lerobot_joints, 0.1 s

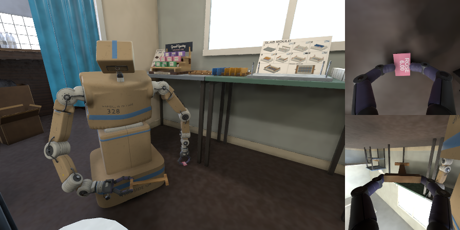R joints 30 23 -42 60 -40 39 -96, 372 -56 245, 30 95 -10, -95 30 0, 73, tips 0 -46 146, 0 44 146. L joints 33 44 -119 46 11 -2 13, 97 497 4, 0 0 -100, 12 99 0, 28, tips 0 22 129, 0 -22 130. Torso joints 25. Base. Camera 1104 -188 897, -83 46 -32, 49 87 -1
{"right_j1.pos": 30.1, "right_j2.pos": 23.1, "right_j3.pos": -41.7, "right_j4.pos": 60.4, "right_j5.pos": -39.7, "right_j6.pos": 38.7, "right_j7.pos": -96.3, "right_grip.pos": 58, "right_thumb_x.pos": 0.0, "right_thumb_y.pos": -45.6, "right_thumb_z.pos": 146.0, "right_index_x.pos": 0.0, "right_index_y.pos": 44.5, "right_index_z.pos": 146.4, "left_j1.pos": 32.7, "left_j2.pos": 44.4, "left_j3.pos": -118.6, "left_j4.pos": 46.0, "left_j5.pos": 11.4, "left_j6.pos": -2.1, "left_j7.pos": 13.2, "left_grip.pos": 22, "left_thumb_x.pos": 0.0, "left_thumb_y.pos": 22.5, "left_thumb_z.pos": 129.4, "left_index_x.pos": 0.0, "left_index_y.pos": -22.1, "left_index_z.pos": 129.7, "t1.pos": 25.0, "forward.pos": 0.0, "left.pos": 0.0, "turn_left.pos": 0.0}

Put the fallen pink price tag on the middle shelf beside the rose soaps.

{"right_j1.pos": 30.1, "right_j2.pos": 23.1, "right_j3.pos": -41.8, "right_j4.pos": 60.3, "right_j5.pos": -39.7, "right_j6.pos": 38.8, "right_j7.pos": -96.4, "right_grip.pos": 46, "right_thumb_x.pos": 0.0, "right_thumb_y.pos": -20.9, "right_thumb_z.pos": 142.2, "right_index_x.pos": 0.0, "right_index_y.pos": 8.5, "right_index_z.pos": 138.5, "left_j1.pos": 34.2, "left_j2.pos": 47.4, "left_j3.pos": -119.1, "left_j4.pos": 51.8, "left_j5.pos": 11.3, "left_j6.pos": -4.4, "left_j7.pos": 11.8, "left_grip.pos": 10, "left_thumb_x.pos": 0.0, "left_thumb_y.pos": 19.7, "left_thumb_z.pos": 128.3, "left_index_x.pos": 0.0, "left_index_y.pos": -18.8, "left_index_z.pos": 128.7, "t1.pos": 25.0, "forward.pos": 0.0, "left.pos": 0.0, "turn_left.pos": 0.0}
